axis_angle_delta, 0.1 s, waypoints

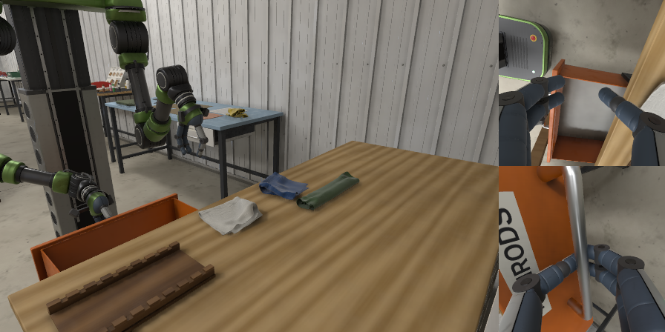R 407 -87 745, 70 0 -71, -71 0 -70, 0, tips 0 -7 143, 12 4 145, -12 4 144. L 513 165 986, 0 0 -100, 99 10 0, 41, tips 0 29 145, 12 -28 146, -12 -29 146. Base. Camera 1307 -412 1279, -65 68 -34, 73 68 -1

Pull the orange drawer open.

right position: -1.2 0.2 0.4; rotation: 0.92 0.14 -0.37 0.3; thumb: 0.0 2.3 -1.5; index: 0.0 -1.8 -1.1; middle: 0.0 -1.8 -1.0
left position: -0.1 0.0 0.1; rotation: -0.76 -0.65 0.02 0.1; gripper: 4.1; thumb: 0.0 0.1 0.0; index: 0.0 0.0 0.0; middle: 0.0 0.0 0.0
base: -0.1 0.0 0.0
